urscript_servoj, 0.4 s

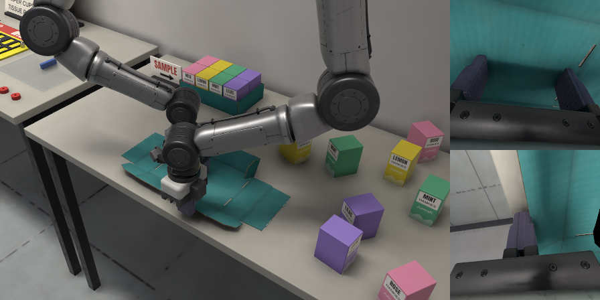R joints 3 21 -120 91 -8 -71 30, -117 -90 25, -1 0 -100, 100 1 -1, 0. L joints -29 8 -52 87 -20 -64 60, 9 14 14, 0 0 -100, -1 100 0, 94. Torso joints 632. Base. Camera -612 -553 715, 64 46 -62, 59 -81 1
servoj([0.0460, 0.3728, -2.0929, 1.5910, -0.1467, -1.2392, 0.5295]) # right
rq_move(255) # right
servoj([-0.5104, 0.1334, -0.9053, 1.5232, -0.3566, -1.1202, 1.0389]) # left
rq_move(1) # left
set_torso([0.632])
set_base([0.000, 0.000, 0.0000])

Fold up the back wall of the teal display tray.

servoj([0.0697, 0.3934, -2.1162, 1.6870, -0.2674, -1.3825, 0.5623]) # right
servoj([-0.5018, 0.1285, -0.9038, 1.4913, -0.3563, -1.1003, 1.0436]) # left
rq_move(0) # left
set_torso([0.631])
set_base([0.000, 0.000, 0.0003])
